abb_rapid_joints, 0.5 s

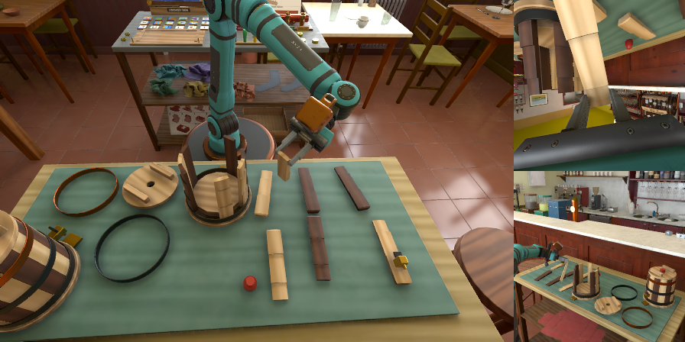R joints -59 4 104 -73 82 96, 565 432 212, 83 -45 -32, 42 89 -18, 36. Base. Camera 1002 485 661, -62 -18 -76, -32 95 3
MoveAbsJ [-59.2,3.6,104.2,-72.8,82.4,95.6], vmax, fine, tool0;
g_MoveTo 35.9;
Set_base [0.0,0.0,0.0];

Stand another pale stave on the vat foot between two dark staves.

MoveAbsJ [-58.6,-1.5,116.2,-88.8,94.9,113.3], vmax, fine, tool0;
g_MoveTo 0.0;
Set_base [0.0,0.1,0.0];
